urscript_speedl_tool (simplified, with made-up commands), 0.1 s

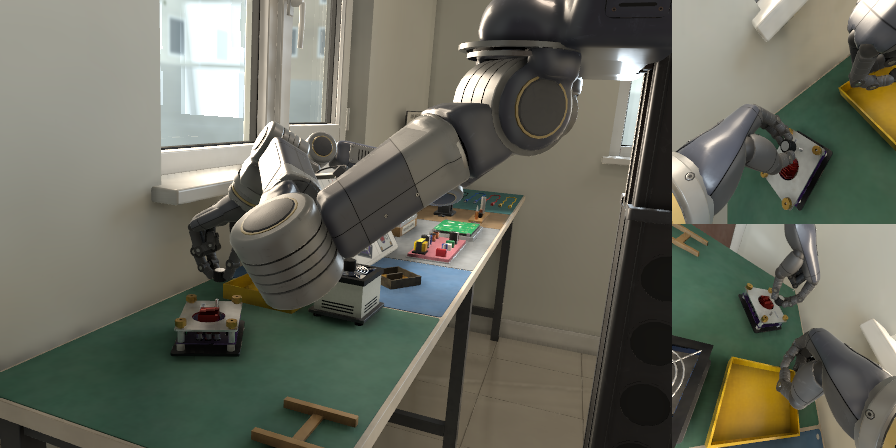R -112 290 1052, -6 100 -7, -69 -9 -71, 0, tips 16 40 106, 19 51 108, 7 44 68, -10 41 60, -21 40 55. L -176 278 894, 0 100 0, 91 0 -41, 13, tips 15 -32 124, 24 -60 125, 6 -61 125, -10 -43 56, -22 -41 51. Base. Camera 386, 1 21 98, 100 -5 0

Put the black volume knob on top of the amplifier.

right: speedl(in_tool([0.000, 0.000, 0.000, 0.00, 0.00, 0.00]), a=5)
right: rq_move(255)
right: set_thumb([0.000, 0.000, 0.000])
right: set_index([0.000, 0.000, 0.000])
right: set_middle([0.000, 0.000, 0.000])
right: set_ring([0.000, 0.000, 0.000])
right: set_little([0.000, 0.000, 0.000])
left: speedl(in_tool([-0.007, -0.009, 0.003, 0.00, 0.00, 0.00]), a=5)
left: rq_move(255)
left: set_thumb([0.000, 0.000, 0.000])
left: set_index([0.000, 0.000, 0.000])
left: set_middle([0.000, 0.000, 0.000])
left: set_ring([0.000, 0.000, 0.000])
left: set_little([0.000, 0.000, 0.000])
set_base([0.000, 0.000, 0.00])
